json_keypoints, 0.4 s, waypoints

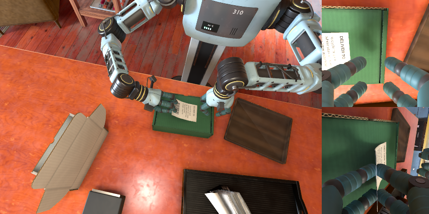R 456 -110 111, -9 84 -53, -6 53 85, 0, tips 19 -4 130, 19 6 131, -19 7 130, -19 -3 130. L 447 36 156, 1 8 -100, -11 99 8, 21, tips 19 19 131, 19 -19 131, -19 -19 131, -19 18 131. Base. Camera 731 -104 744, -38 -8 -92, -25 97 2
{"right": {"points": [467.0, -211.2, 174.8, 456.8, -115.6, 102.4, 455.7, -105.0, 119.3], "thumb": [18.6, -4.3, 130.3], "index": [18.6, 6.3, 130.8], "middle": [-18.6, 7.4, 130.1], "ring": [-18.6, -3.3, 130.2]}, "left": {"points": [446.5, 26.7, 275.7, 445.1, 57.0, 157.7, 449.7, 16.0, 154.4], "thumb": [18.5, 18.8, 131.3], "index": [18.6, -18.8, 131.3], "middle": [-18.6, -18.8, 131.1], "ring": [-18.6, 18.3, 130.7]}, "base": [0.0, 0.0, 0.000]}

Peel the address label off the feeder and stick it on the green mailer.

{"right": {"points": [467.4, -210.8, 174.2, 457.2, -115.1, 101.9, 456.1, -104.5, 118.8], "thumb": [18.6, 10.4, 121.9], "index": [18.6, -17.8, 116.6], "middle": [-18.6, -14.5, 117.2], "ring": [-18.6, 17.4, 117.2]}, "left": {"points": [444.0, -20.0, 213.1, 443.8, 15.6, 96.7, 448.5, -25.1, 91.5], "thumb": [18.5, 19.1, 132.0], "index": [18.6, -18.6, 130.9], "middle": [-18.6, -18.5, 130.8], "ring": [-18.6, 18.7, 130.8]}, "base": [0.0, -0.2, 0.000]}
